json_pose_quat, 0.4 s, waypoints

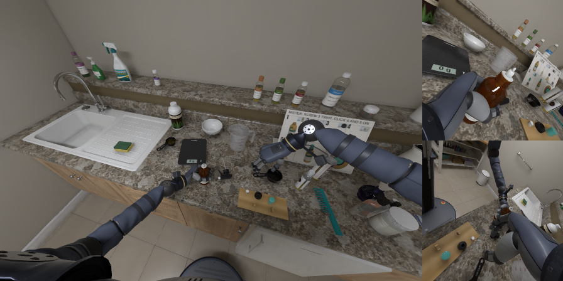R 485 -168 1117, 0 0 -100, -24 97 0, 52, tips 15 14 124, 23 80 125, 7 80 125, -10 40 66, -22 39 60. L 520 70 977, 10 -95 -31, -99 -11 1, 17, tips 15 -23 123, 22 -57 124, 3 -53 124, -12 -64 121, -28 -75 109. Base. Head 8 45. Camera 131 11 1616, 70 10 -71, 14 -99 0
{"right": {"position": [0.485, -0.168, 1.117], "rotation": [0.001, -0.119, 0.993, 0.000], "gripper": 0.052, "thumb": [0.015, 0.014, 0.124], "index": [0.023, 0.080, 0.125], "middle": [0.007, 0.080, 0.125], "ring": [-0.010, 0.040, 0.066], "little": [-0.022, 0.039, 0.060]}, "left": {"position": [0.520, 0.070, 0.977], "rotation": [0.393, 0.604, -0.538, 0.437], "gripper": 0.017, "thumb": [0.015, -0.023, 0.123], "index": [0.022, -0.057, 0.124], "middle": [0.003, -0.053, 0.124], "ring": [-0.012, -0.064, 0.121], "little": [-0.028, -0.075, 0.109]}, "base": [0.000, 0.000, 0.000], "head": [0.138, 0.784]}

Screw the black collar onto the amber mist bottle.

{"right": {"position": [0.468, -0.174, 1.028], "rotation": [0.000, -0.254, 0.967, 0.002], "ring": [-0.010, 0.040, 0.065]}, "left": {"position": [0.520, 0.070, 0.976], "rotation": [0.393, 0.605, -0.539, 0.436], "gripper": 0.002, "thumb": [0.018, -0.050, 0.115], "index": [0.020, -0.041, 0.118], "middle": [0.004, -0.044, 0.120], "ring": [-0.012, -0.061, 0.120]}, "head": [0.136, 0.784]}
